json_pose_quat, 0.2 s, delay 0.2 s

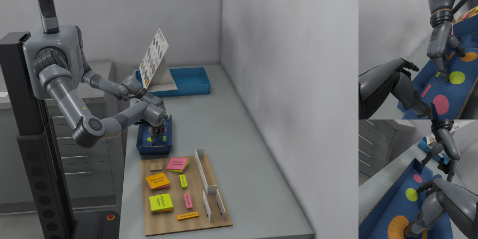R 443 -44 15, -1 2 -100, 14 99 2, 65, tips 17 -11 122, 28 98 126, 6 44 75, -13 40 67. L 462 76 66, 24 -12 -96, -85 45 -27, 70, tips 17 12 121, 29 -105 123, 6 -44 75, -13 -40 67. Base. Camera 454 -1511 909, 6 88 -47, 100 -9 -3
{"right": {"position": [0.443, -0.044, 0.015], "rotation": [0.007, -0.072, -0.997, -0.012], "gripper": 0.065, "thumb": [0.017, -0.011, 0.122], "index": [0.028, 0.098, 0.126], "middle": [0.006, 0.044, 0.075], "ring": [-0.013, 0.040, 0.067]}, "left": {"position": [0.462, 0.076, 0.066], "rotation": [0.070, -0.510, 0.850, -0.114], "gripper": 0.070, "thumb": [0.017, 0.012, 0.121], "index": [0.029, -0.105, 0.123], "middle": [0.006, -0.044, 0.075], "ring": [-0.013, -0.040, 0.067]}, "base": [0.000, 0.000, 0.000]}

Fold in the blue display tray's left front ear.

{"right": {"position": [0.442, -0.047, -0.002], "rotation": [0.009, -0.070, -0.997, -0.005], "gripper": 0.051, "thumb": [0.015, -0.008, 0.122], "index": [0.028, 0.092, 0.127]}, "left": {"position": [0.449, 0.063, 0.064], "rotation": [0.066, -0.510, 0.850, -0.112], "gripper": 0.066, "thumb": [0.018, 0.008, 0.122]}}
